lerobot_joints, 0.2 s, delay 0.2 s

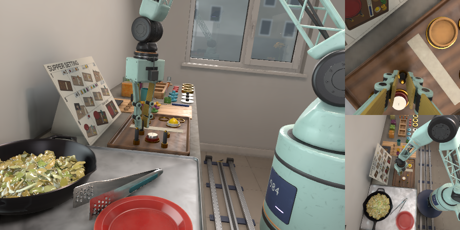R joints 38 35 126 1 19 21, 509 -372 61, 0 0 -100, -86 -51 0, 20. Torso joints 145. Base. Camera 596 599 385, -20 -94 -28, -98 18 9
{"j1.pos": 37.9, "j2.pos": 35.1, "j3.pos": 125.7, "j4.pos": 0.6, "j5.pos": 19.3, "j6.pos": 21.2, "grip.pos": 11, "t1.pos": 145.0, "forward.pos": 0.0, "left.pos": 0.0, "turn_left.pos": 0.0}

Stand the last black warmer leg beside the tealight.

{"j1.pos": 37.9, "j2.pos": 34.6, "j3.pos": 125.6, "j4.pos": 0.5, "j5.pos": 19.8, "j6.pos": 21.2, "grip.pos": 13, "t1.pos": 145.0, "forward.pos": 0.1, "left.pos": 0.2, "turn_left.pos": 0.0}
